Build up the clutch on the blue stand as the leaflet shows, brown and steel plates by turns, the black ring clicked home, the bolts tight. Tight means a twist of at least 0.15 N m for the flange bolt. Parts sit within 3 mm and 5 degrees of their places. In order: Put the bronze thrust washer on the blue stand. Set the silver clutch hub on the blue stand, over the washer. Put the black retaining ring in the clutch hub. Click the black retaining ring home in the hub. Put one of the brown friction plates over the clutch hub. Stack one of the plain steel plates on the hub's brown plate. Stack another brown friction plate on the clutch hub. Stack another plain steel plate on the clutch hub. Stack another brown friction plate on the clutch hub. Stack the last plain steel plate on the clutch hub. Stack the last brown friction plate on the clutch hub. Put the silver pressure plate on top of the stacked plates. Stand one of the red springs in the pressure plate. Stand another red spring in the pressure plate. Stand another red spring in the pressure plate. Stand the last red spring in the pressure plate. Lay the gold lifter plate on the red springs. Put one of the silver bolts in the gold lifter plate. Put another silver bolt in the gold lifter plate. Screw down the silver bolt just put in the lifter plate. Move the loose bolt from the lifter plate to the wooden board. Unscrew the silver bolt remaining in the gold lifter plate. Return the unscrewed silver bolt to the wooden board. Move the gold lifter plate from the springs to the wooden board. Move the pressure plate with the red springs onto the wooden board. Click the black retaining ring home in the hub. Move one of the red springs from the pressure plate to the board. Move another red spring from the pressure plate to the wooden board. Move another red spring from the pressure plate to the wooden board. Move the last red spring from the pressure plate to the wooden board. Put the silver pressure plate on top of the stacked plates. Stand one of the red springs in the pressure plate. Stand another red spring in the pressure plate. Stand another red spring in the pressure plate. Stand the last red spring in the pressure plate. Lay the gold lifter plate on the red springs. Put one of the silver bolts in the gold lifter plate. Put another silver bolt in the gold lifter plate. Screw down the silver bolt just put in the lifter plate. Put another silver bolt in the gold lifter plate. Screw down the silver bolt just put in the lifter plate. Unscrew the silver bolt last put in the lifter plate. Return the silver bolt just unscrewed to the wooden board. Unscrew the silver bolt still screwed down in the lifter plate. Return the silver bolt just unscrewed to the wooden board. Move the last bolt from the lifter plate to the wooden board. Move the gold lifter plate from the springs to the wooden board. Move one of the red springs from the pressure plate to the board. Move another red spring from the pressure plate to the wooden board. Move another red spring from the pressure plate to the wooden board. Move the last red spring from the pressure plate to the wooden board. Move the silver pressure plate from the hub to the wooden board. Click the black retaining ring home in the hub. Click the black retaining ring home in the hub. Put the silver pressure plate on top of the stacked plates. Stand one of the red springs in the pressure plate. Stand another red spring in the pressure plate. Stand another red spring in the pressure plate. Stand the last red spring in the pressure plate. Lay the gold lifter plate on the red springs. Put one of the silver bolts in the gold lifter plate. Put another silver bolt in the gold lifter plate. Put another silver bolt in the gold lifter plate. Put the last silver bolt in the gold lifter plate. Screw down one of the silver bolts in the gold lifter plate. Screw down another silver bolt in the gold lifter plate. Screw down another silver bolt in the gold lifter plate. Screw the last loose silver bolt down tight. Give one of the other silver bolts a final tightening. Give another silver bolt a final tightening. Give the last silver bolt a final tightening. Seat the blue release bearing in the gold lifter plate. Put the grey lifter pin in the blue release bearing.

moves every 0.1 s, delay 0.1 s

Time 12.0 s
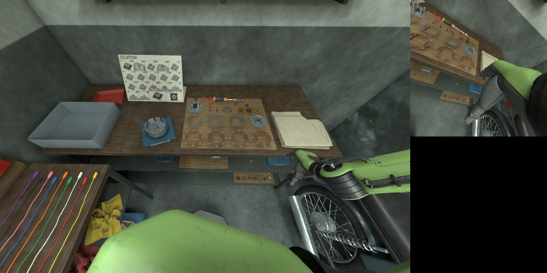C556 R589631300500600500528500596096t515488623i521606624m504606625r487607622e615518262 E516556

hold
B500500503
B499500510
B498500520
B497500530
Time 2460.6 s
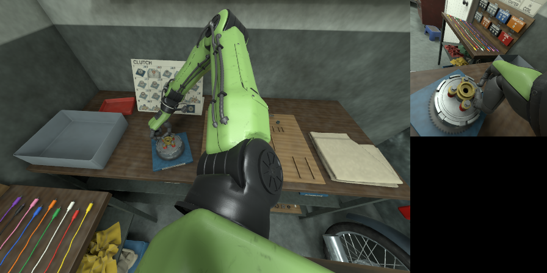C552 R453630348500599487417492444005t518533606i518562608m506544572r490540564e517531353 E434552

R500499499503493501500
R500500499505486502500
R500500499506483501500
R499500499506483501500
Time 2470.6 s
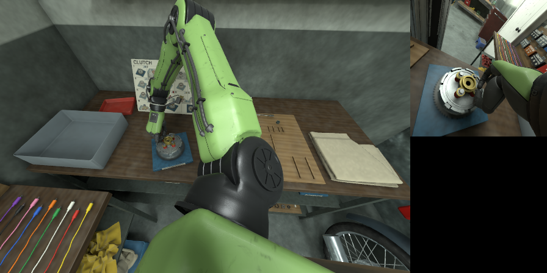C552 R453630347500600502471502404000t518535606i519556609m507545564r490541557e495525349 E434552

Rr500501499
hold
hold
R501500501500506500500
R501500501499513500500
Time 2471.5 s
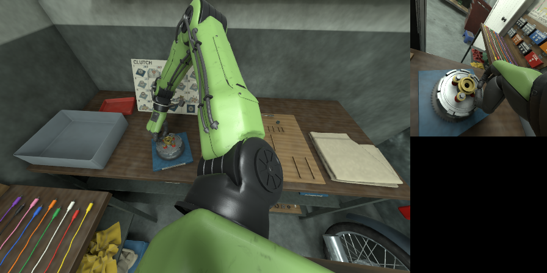C552 R453630347500600499449500414000t517535607i519556609m507545563r490543556e503526351 E434552

R501500501496516500500
R501500501496516500500
R500500501496515500500
R500500501495515499500
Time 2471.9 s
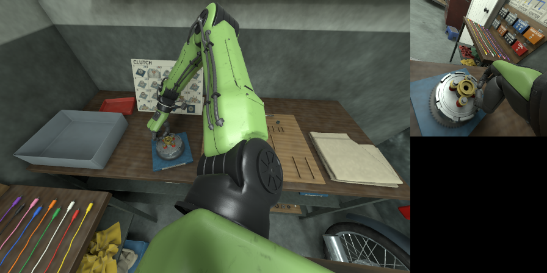C552 R453630348500600494431495428000t517535606i519556609m507545563r490543556e510528353 E434552

R501500501494515499500
R500500501494514499500
R500500501497509499500
hold
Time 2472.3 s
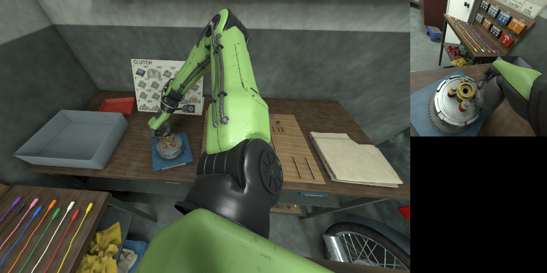C552 R453629348499599486417492444000t516535607i519556609m507545563r490543556e517531353 E434552

hold
R501501500500500500500
R501500500
hold
hold
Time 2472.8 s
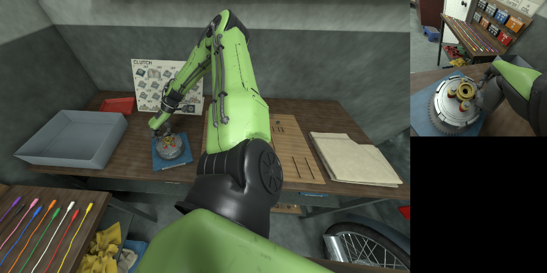C552 R453629348500599485417492445000t516535607i519556609m507545563r490543556e517532354 E434552

Rt501504498i500495497
Rt499500500i500499500
Rt500498500i500502500
Rt500497500i500503500
Rt500495501i500505500
Rt501498500i500505499m500499504r500499503
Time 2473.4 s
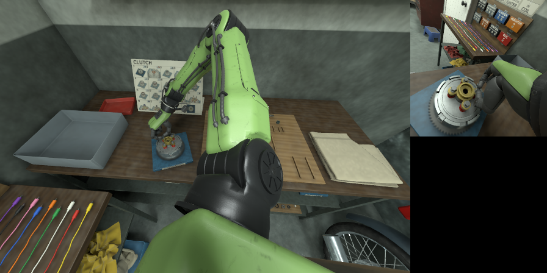C552 R453630348500599486417492445002t516534606i519557609m507545563r490543556e517532354 E434552

Rt501500500i499503499m500500506r500498506
Rm500500506r500498508
Rm500500506
Rt501500500m500499505r500500504
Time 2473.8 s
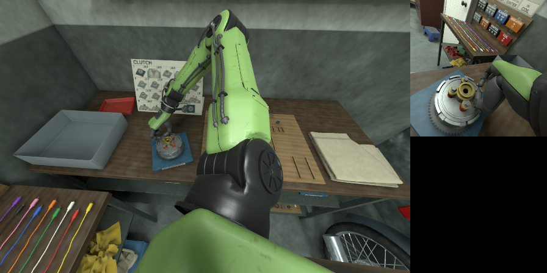C552 R453630348500599486417492445006t517532607i518562608m507544568r490541561e517532354 E434552

Rm500499504
Rr500500502
hold
R500500499502497500500
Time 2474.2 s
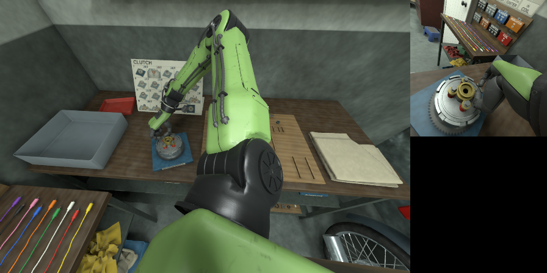C552 R453630348500599485417492445005t518532607i518562608m507543573r490540566e517532354 E434552

R500500499505490501500
R499500498506486501500m500500501
R499500498506485501500
R499500498506484501500
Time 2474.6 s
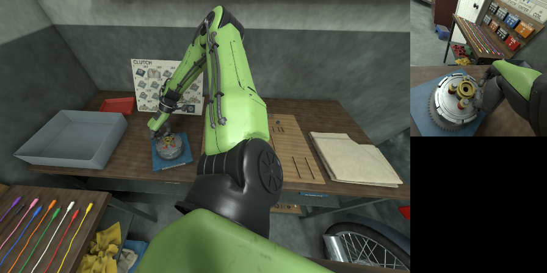C552 R453630347500600492426495433005t518532607i518562608m507543574r490540566e514530353 E434552

R500500499505484501500
R500500499504484500500
R500500499504484500500
R500500499503488500500
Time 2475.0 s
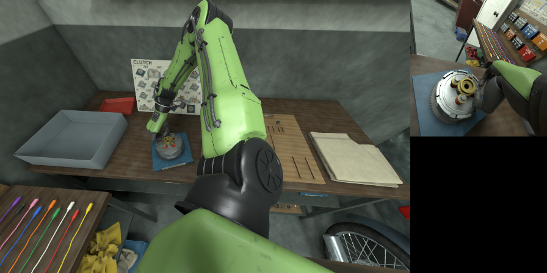C552 R453630347500600499445499417005t518532607i518562608m507543574r490540566e506527352 E434552

R500500500501494500500
hold
hold
Rt500505500i501494500
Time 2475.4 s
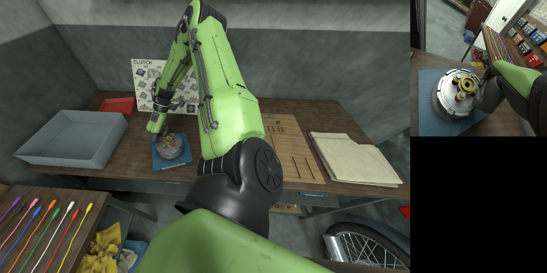C552 R453630347500600501452501412005t518532607i518562608m507543574r490540566e502526351 E434552

hold
R500500499i501494500
Rt500497500i501494500
Rt500498499i500498499
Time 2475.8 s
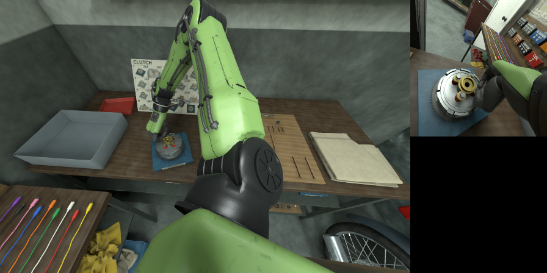C552 R453630347500600501452501412000t518536607i519556609m507543574r490540566e502526351 E434552

Rt500502497i500496497m500500498r500500498
Rt500503498m500500497r500500497
Rt501504498i501496497m500500497
Rt501505498i501495497m500500497r500500497
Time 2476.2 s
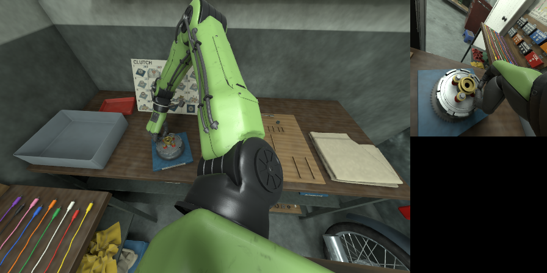C552 R453630347500600501452501412000t517535606i519555608m507543572r490540564e502526351 E434552

Ri501494497m500500497r500500497
R500500500500502500500t500506498i501493497m500500497
R500500500499506500500m500500497r500500497
R500500501499509500500t501507497i502492496m500500497
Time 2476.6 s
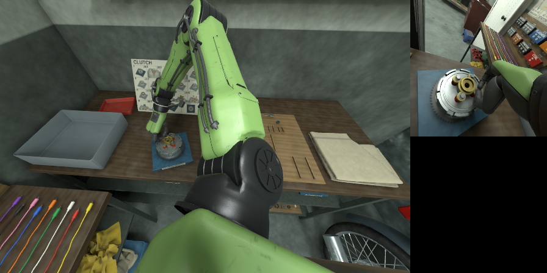C552 R453630347500600501450500414000t517535606i519555608m507543569r490540561e503526351 E434552

R500500501498509500500t501509496i502491495m500500497r500501497
R500500501498509500500
R500501501498509500500m500501497r500501498
R501500500498507500500
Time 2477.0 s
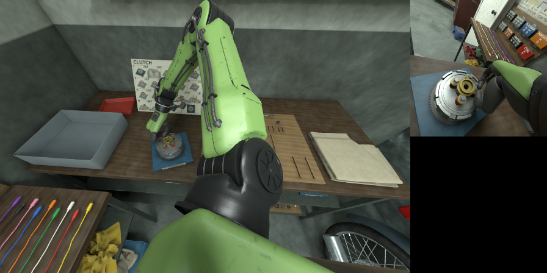C552 R453630347500600498438498421000t517535606i520555609m507543565r490541558e507527352 E434552

R501500500499504500500
R500501500t502508496m500501499r500501499
hold
hold
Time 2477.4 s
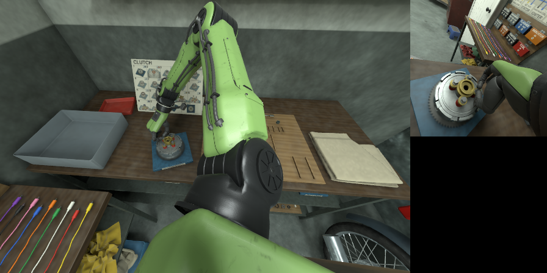C552 R453630347500600496434497425000t517535606i520555609m507545563r490542556e509528352 E434552

hold
Rt501504498i500495497
Rt500500501i500499500
Rt500498500i500502500
Rt500497501i500503500
Rt500495500i500505500
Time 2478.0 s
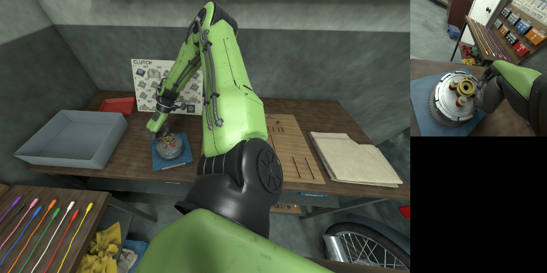C552 R453630347500600496434497425002t517534607i520556609m507545563r490543556e509528352 E434552

Rt500494500i499508500m500499503r500499503
Rt501498499m500499506r500499505
Ri499504499r500498506
Ri499501499m499500506r500499506
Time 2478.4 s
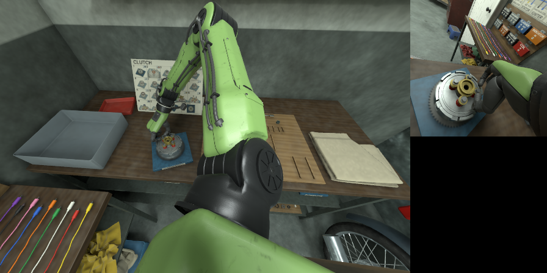C552 R453630347500600496434497425010t517529606i519564609m507544567r490542560e509528352 E434552

Rm499500505r500499505
Rm500499505
Rm500500502
Rm500500502r500500501
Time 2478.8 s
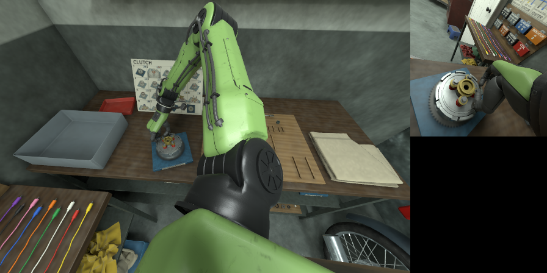C552 R453630347500600496434497425009t517530606i518564608m506543573r490540565e509528352 E434552

Rm500500501
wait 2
R500499500
R500494500e500494500
R500487500e500486500
R500482499e500481500
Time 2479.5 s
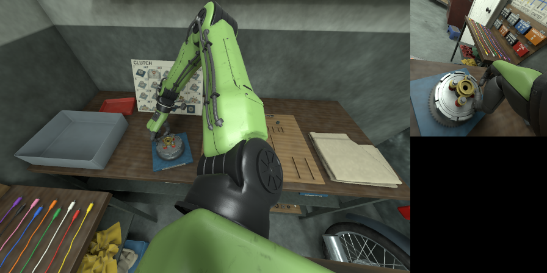C552 R453630347500600496434497425009t517530606i518564608m506543574r490540566e509529352 E434552

R501483499e500482500
R501489500e500489500
hold
hold
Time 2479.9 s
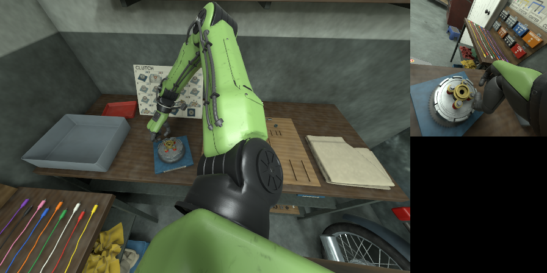C552 R453630348500600497434497425009t517530606i518564608m506543574r490540566e509528353 E434552

hold
hold
B500500498
B501500489
